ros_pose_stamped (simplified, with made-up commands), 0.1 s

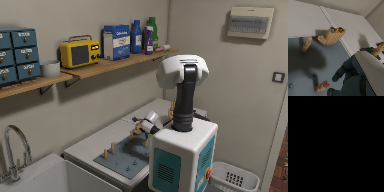R 465 -537 956, 5 -3 -100, 57 -82 5, 5, tips 15 32 124, 15 61 125, 6 43 70, -10 41 63, -21 39 58. Base. Camera -276 630 1761, 52 -78 -35, -83 -56 3
pose: {position: {x: 0.4652, y: -0.5369, z: 0.9559}, orientation: {x: 0.954, y: 0.300, z: 0.021, w: 0.022}}
gripper: {position: 0.0052}
thumb: {thumb_x: 0.0146, thumb_y: 0.0321, thumb_z: 0.1244}
index: {index_x: 0.0154, index_y: 0.0615, index_z: 0.1254}
middle: {middle_x: 0.0064, middle_y: 0.0432, middle_z: 0.0703}
ring: {ring_x: -0.0099, ring_y: 0.0413, ring_z: 0.0633}
little: {little_x: -0.0214, little_y: 0.0393, little_z: 0.0581}
base: {forward: 0.0000, left: 0.0000, turn_left: 0.000}

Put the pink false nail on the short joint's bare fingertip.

pose: {position: {x: 0.4532, y: -0.5224, z: 0.9586}, orientation: {x: 0.911, y: 0.411, z: 0.017, w: 0.012}}
gripper: {position: 0.0059}
thumb: {thumb_x: 0.0147, thumb_y: 0.0321, thumb_z: 0.1243}
index: {index_x: 0.0151, index_y: 0.0619, index_z: 0.1254}
middle: {middle_x: 0.0064, middle_y: 0.0432, middle_z: 0.0722}
ring: {ring_x: -0.0100, ring_y: 0.0409, ring_z: 0.0646}
little: {little_x: -0.0211, little_y: 0.0394, little_z: 0.0588}
base: {forward: 0.0001, left: 0.0003, turn_left: 0.000}
